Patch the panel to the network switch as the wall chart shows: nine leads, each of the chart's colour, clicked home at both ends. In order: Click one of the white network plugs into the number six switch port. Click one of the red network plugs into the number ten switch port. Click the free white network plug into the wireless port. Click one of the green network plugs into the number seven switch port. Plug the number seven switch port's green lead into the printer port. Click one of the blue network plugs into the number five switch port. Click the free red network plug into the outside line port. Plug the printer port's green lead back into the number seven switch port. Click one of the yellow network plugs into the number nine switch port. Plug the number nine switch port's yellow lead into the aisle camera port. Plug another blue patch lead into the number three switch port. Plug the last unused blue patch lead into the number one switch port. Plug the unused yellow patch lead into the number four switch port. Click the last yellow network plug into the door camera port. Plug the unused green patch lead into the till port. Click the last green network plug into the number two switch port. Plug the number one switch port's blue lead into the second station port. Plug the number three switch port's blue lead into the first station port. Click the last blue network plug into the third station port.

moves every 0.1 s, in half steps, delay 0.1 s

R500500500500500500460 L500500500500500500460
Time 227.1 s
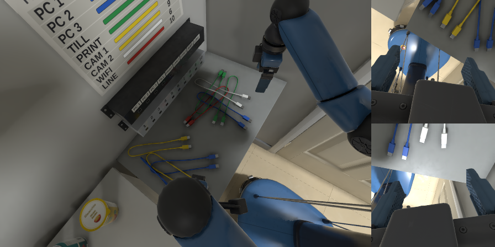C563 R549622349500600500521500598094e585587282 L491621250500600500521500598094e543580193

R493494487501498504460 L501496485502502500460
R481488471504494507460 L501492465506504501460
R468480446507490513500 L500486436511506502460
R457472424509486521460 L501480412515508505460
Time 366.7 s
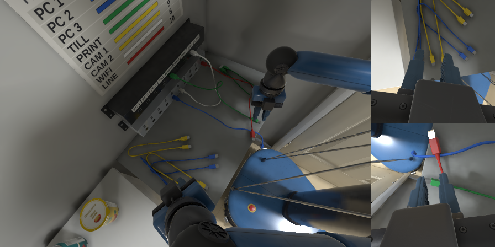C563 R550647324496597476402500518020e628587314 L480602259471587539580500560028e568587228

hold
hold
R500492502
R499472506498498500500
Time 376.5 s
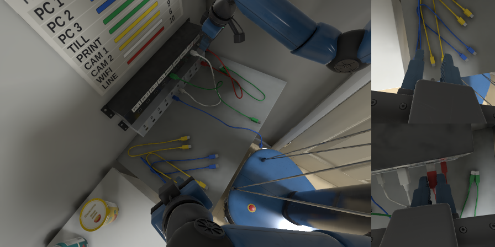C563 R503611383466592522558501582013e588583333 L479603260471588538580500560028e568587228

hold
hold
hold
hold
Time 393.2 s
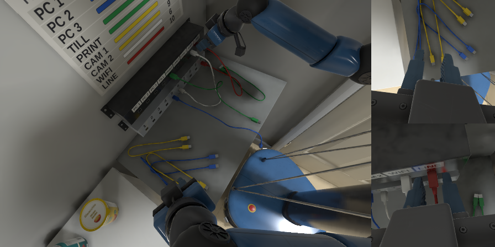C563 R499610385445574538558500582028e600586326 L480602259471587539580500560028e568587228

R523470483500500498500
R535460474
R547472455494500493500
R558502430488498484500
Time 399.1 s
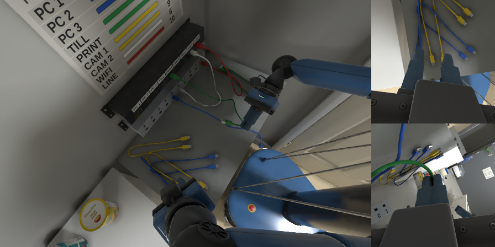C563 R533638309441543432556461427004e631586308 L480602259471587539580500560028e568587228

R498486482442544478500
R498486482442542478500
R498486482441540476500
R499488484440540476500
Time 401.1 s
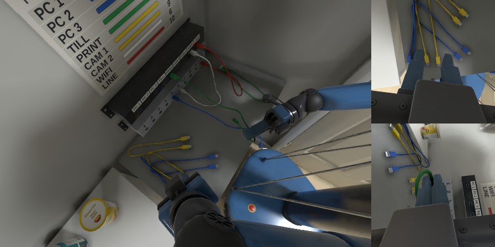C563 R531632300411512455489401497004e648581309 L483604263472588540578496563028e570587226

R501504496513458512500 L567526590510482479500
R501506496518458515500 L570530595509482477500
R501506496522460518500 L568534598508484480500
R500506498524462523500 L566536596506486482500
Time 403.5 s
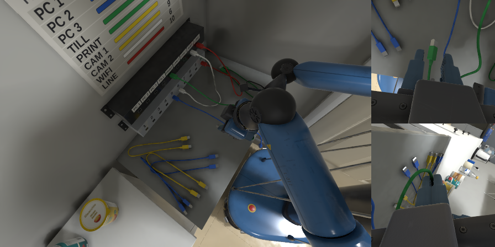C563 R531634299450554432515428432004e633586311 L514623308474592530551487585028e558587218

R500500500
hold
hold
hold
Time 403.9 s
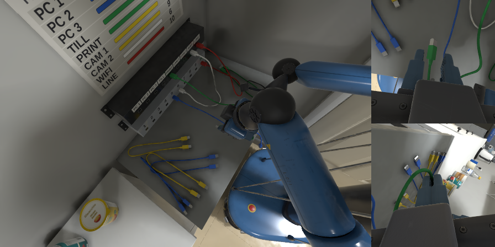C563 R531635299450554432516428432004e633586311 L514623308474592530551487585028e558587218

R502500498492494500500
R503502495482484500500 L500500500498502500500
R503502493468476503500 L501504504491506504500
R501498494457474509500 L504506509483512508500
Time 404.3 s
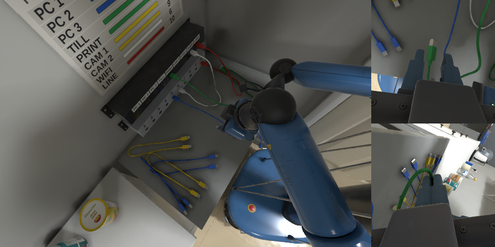C563 R532635299454549426519424438004e630587312 L514623308474592529551487585028e558587218

R499496496451478519500 L507506515472520512500
R498494498448484524500 L510506516463526516500
R498492500451494527500 L511506520457528520500
R498492502455502528500 L511506520459526519500
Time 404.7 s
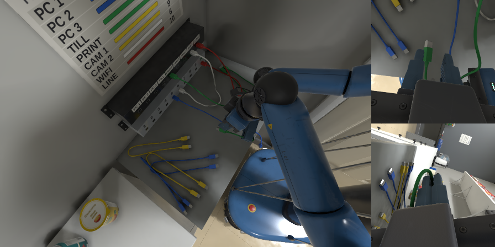C563 R532634298464508407540411477004e611588320 L516625311467594512565513575028e553588230

R498496502466506524500 L510504516467522516500
R498498500477506517500 L506502509475516509500
R500498498490504508500 L503500503487508505500
hold
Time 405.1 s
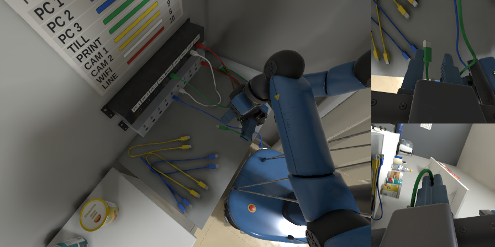C563 R531633298462481410553415495004e603587324 L517626314459591497572535560028e552588238

R502500500500500500500
hold
hold
hold
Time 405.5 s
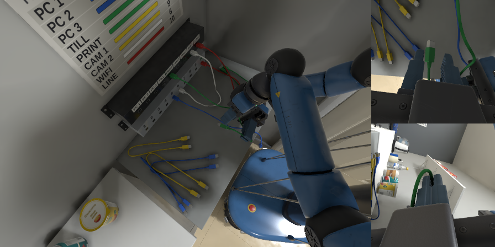C563 R531633298461480410554416496004e603587325 L518626314458591496572537559028e552588239

L498508498495500505500
L495516495488498513500
L494522491487500515500
L495524489489500515500
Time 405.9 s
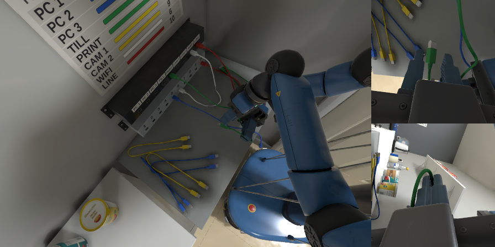C563 R531633298461480410554416496004e603587325 L517628314454588491570542557028e552587240

L495522489492500510500
L496516491
L496508493
L499502496500500500500
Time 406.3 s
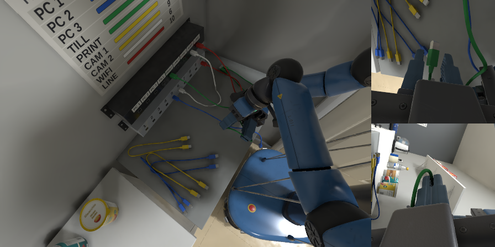C563 R531633298461480410554416496004e603587325 L516632311447584486567551554028e553587240

hold
R500500500 L500500500500500500472
hold
hold
hold
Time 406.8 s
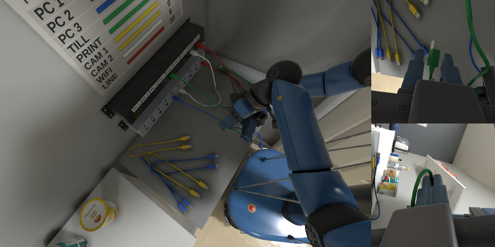C563 R531633298461480410554416496004e603587325 L516633311447584486567551554028e553588240

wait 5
R500500500500500500512
hold
hold
hold
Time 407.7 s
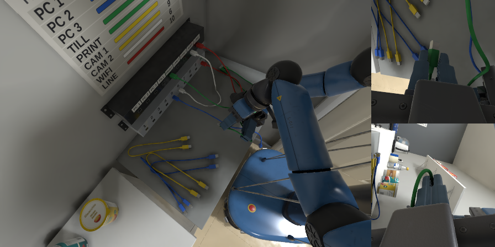C563 R531633298461480410554416496004e603587325 L516633311447584486567551554016e553588240

hold
hold
R502498502500500502500
R512496516506500507500
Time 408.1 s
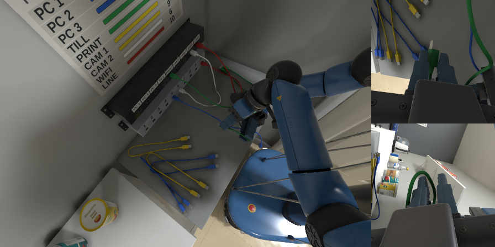C563 R531633298461480410554416496016e603587325 L516633311447584486567551554016e553588240

R523494532513500513500
R528494543524502527500
R529496547538502541500
R526498543548502549500
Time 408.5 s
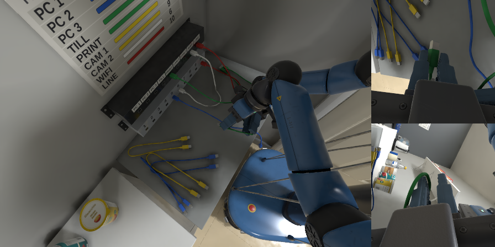C563 R536632306463487408566427484016e607588324 L516633311448584486567551554016e553588240

R521500538550500552500
R517500533550498552500
R515502531552496550500
R513502532554494550500
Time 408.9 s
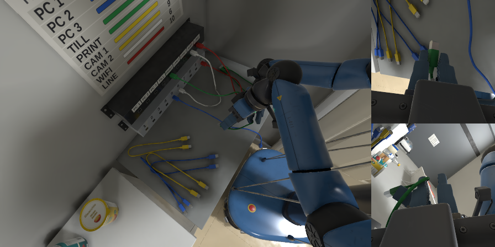C563 R540632314464505407586463465016e611588321 L516633311448584486567551555013e553588240

R513502532554490550512
R512500536553488548500
R512496538555486545500 L500498500
R513492540557484543500 L500498502509500496500
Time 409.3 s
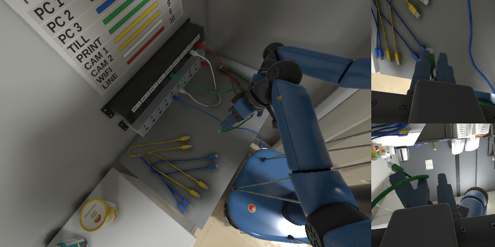C563 R542632321463529412593513465016e615588318 L516633311448584486567551555013e553588240

R513486540556484541500 L500496502523500491500
R512486534546486533500 L502496502528500488500
R505492515524492515500
hold
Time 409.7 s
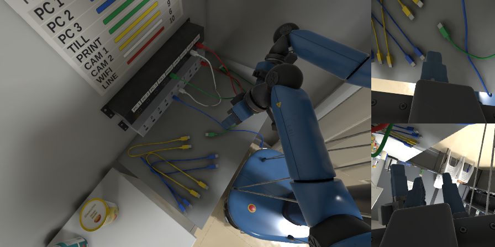C563 R545630329460551423586550488028e619588313 L516632312452588498569539561000e553588234

hold
hold
R500500502500500500500
hold
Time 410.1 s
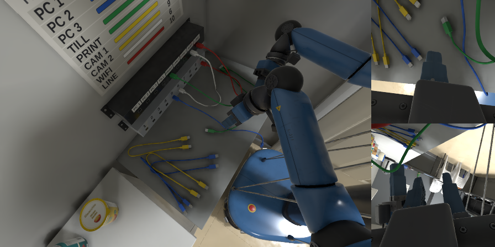C563 R545630330460552424585551491028e619588313 L516632312453588499570537561000e553588233

hold
hold
hold
R502494510510496506500 L496504501507492505528
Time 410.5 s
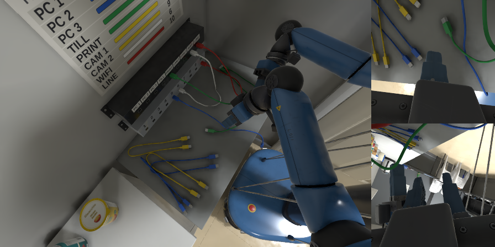C563 R545630330460552425585552491028e619588313 L516632312453588499570538561000e553588233

R507486521523492513500 L494512501516484509500
R511478530537488519500 L491520504525478513500
R513472540546484523500 L487524505532472517500
R514468546553480525500 L485532505541468518500
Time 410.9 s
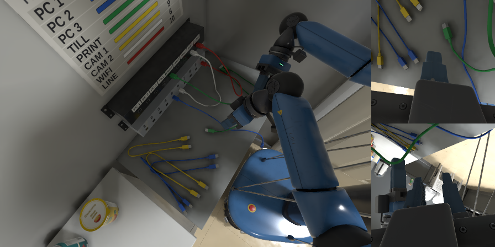C563 R547626335459563434579561508028e621588311 L514635313446584505558533575007e554588230

R515468550557478524500 L486540509547470516500
R516466554558476520500 L487546513546474512500
R516464554557476518500 L487550517541480509500
R516464554559476516500 L492548518530488506500
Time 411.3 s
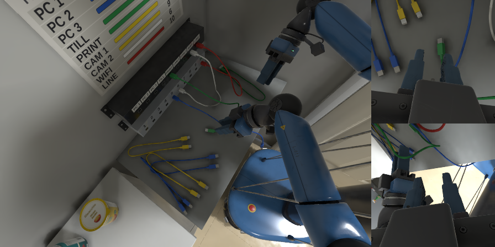C563 R550619347456579457563562548028e622587308 L511645315435574517536511593028e554588226

R516464554558474514500 L496542517517496502500
R516464556559474509500 L498522511508500500500
R516462556561474505500 L498506502502500500500
R516462554558474502500
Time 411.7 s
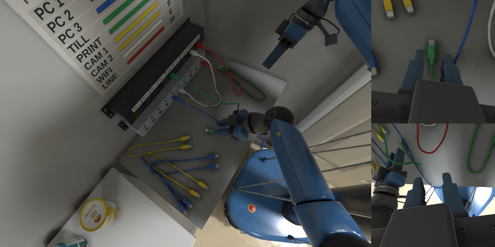C563 R553612357453587482547542578028e623587306 L510652318432570523533500594028e554588227

R515464550553478501500
R513470540543482499500
R510478528530488497500
R503488516518494498500
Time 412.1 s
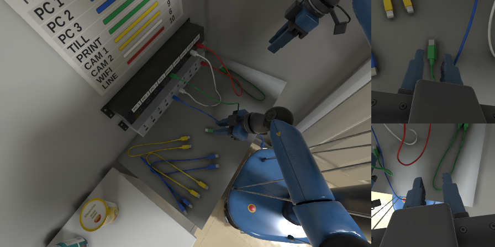C563 R557604368453588508531508595028e625586304 L510652317433570523533500594028e554588227

hold
R500500500
hold
L500500500502500500500
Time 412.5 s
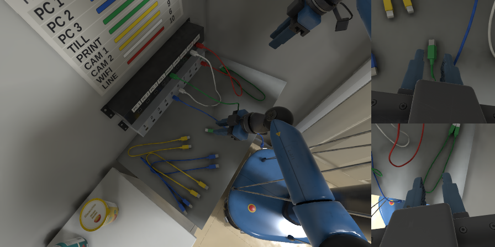C563 R557602370454587514529500596028e625586303 L510652317433570523533501594028e554588227

L498504500510498498500
L492508500520496496500
L485514499529496492500
L484518500535496490500
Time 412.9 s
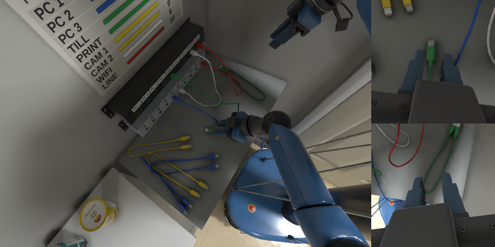C563 R557603370454587514529500596028e626586303 L509653318434569529531490595028e554588225

L486522501532496489500
L488524503526496490500
L493520504517498494500
L497516507510500498472
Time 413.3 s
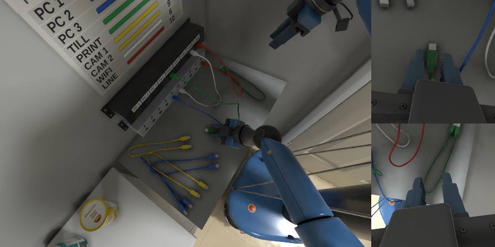C563 R557602370454587514529500596028e626586303 L506659318438566543526466590028e555588221

L499510504
hold
hold
hold
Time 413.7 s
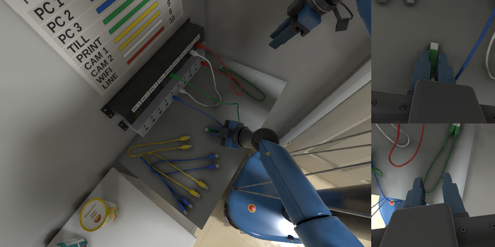C563 R557603370454587514529500596028e626586303 L505660319438565544526465590013e555588222

hold
hold
hold
hold
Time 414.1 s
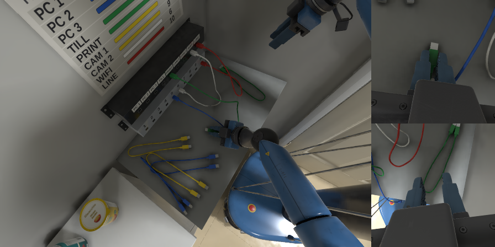C563 R557603370454587514529500596028e626586303 L505660319438565544526465590013e555588222

hold
L498484498
L496464493498502500500
L490444482493504504500
L483428471489506506500
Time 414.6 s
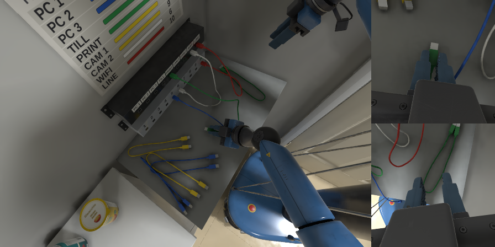C563 R557603370454587514529500596028e625586303 L505655317438566544527466590013e556588219

L481410471488510509500
L485398479486512509500
L493392495486512509500
L503392514487512507500
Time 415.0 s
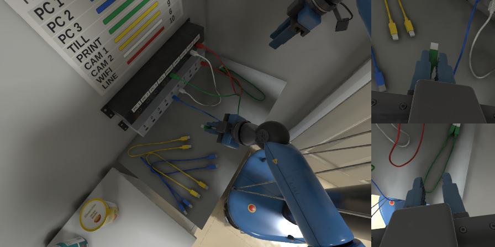C563 R557602370454587514529500596028e625586303 L502634312438566542536477590013e558586211

L517402539487512505500
L528418561487514505500
L541448583487514505500
L546480596488512503500
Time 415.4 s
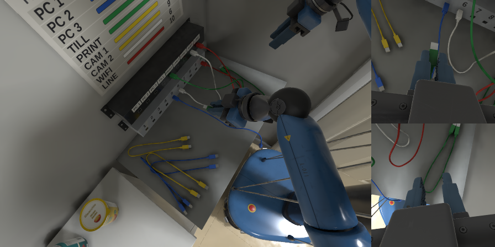C563 R557602370454587514529500596028e626586303 L506615322439568542546487588013e556587217

L536510601490510502500
L519532598491510504500
L487554583493510504500
L457570567494508501500
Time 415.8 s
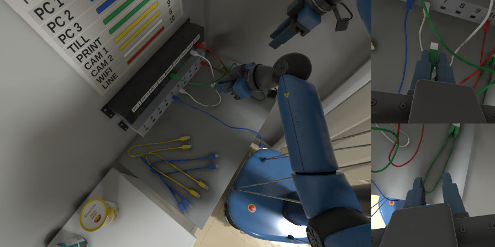C563 R557603370454587514529500596028e626586303 L512618343440569540553496585013e553588238

L436572553496508501500
L426566547498506500500
L430550538
L439532532500502500500
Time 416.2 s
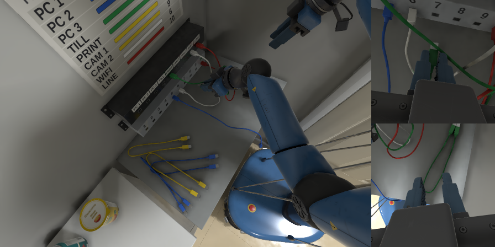C563 R557602370454587514529500596028e626586303 L498633355442570541557499582013e549585252

L453518527
L465512520
L483506508
L494502501
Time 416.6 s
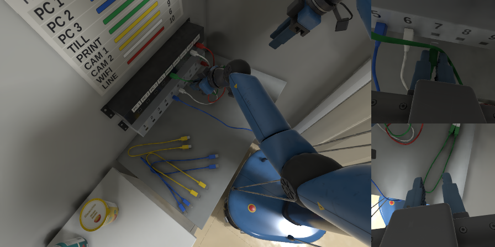C563 R557603370454587514529500596028e626586303 L489637360442570541557500582013e545582260

hold
hold
hold
hold
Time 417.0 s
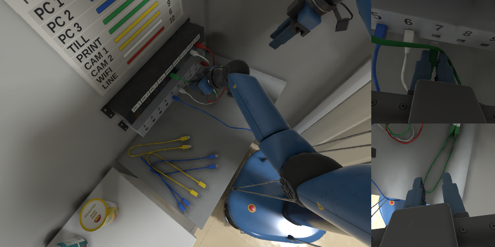C563 R557602370454587514529500596028e626586303 L489637360442570541557499582013e545582260

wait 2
L495500505500500502500
L488498509
L486498511500500502500
L486500511
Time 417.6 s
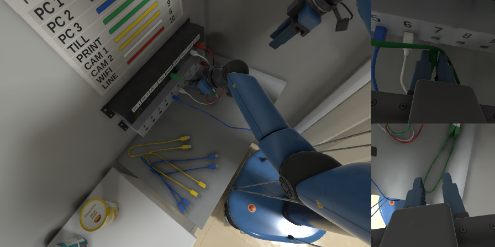C563 R557602370454587514529500596028e626586303 L488637361441569541557500582013e544582261

L486500509
L486500509
L488500509
hold
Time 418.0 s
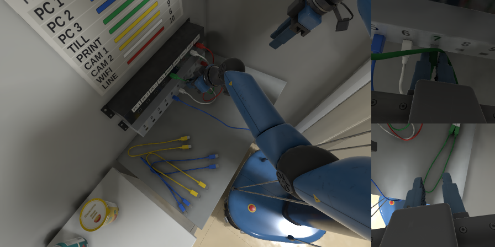C563 R557602370454587514529500596028e626586303 L485637363441569542557500582013e543581264

hold
L490500508
L486502511
L484502512
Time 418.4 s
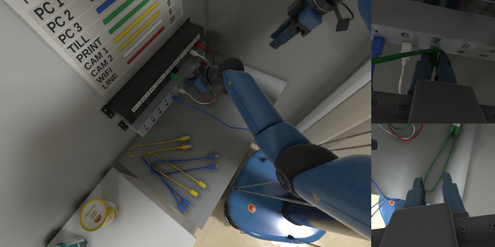C563 R558602370454587514529500596028e626586303 L485637363441569541557500582013e543580264

L482500512
L483500514
hold
hold
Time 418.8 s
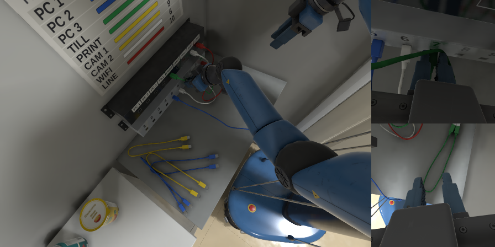C563 R558602370453587514529500596028e626586303 L484637364441570541557500582013e542580266

hold
L495500505
L500500502
L502500500
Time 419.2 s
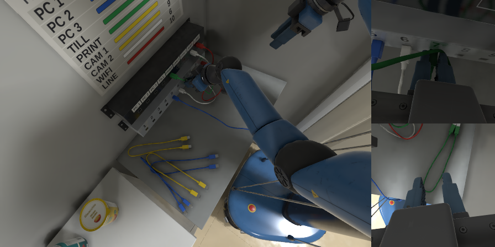C563 R558602370454587514529500596028e626586303 L484637364441570541557500582013e542580266

L504500499
hold
L504500499
hold
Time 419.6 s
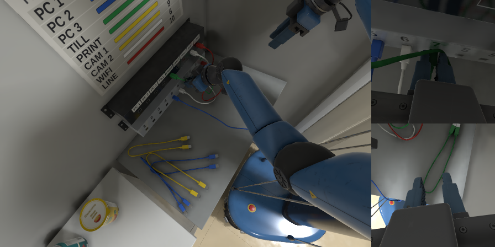C563 R557603370454588514529500596028e625586303 L484637364440569542557500582013e542580265

hold
L504500499500500500515
hold
hold
L504500499500500498500
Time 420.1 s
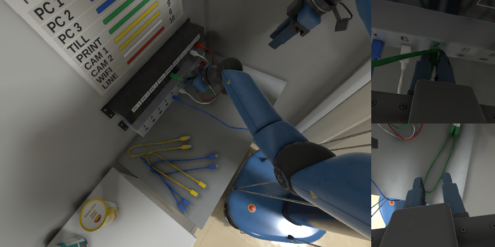C563 R557603370454587514529500596028e625586303 L484637364440568542557500582013e542580265

hold
hold
L503498497
L512488491
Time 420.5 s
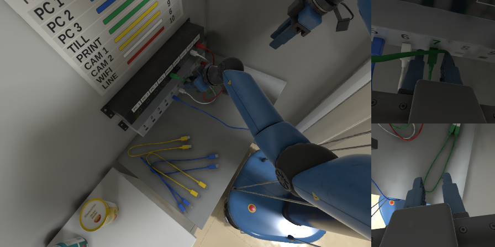C563 R557602370454587514529500596028e626586303 L484636363440569542557500582027e543580265

L521476485
L526464480
L535454472
L541440462
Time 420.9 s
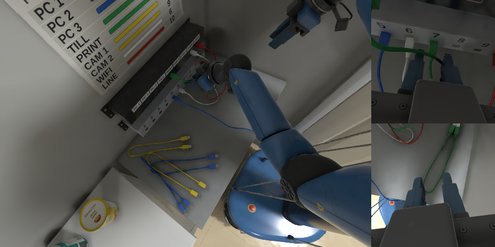C563 R557603370454587514529500596028e626586303 L489630360441569542557500582028e545583260

L537432453
L528432443
L514438433
L498448427
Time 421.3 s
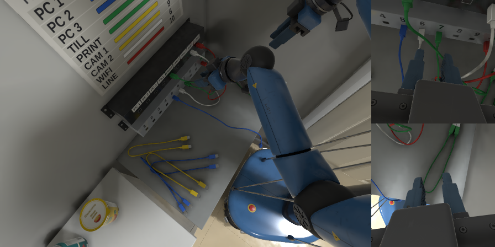C563 R557603370454587514529500596028e626586303 L497616349441569542557499582028e549586249

L489462433
L486474448
L491484467
L495494487
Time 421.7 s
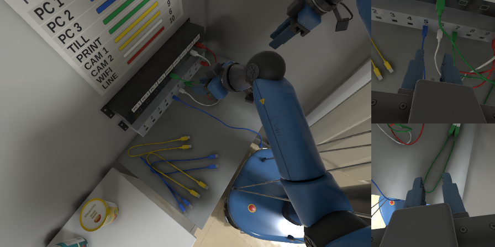C563 R557602370454587514529500596028e625586303 L495608335441569542557499582028e552588236

hold
L500500500
hold
L502510500
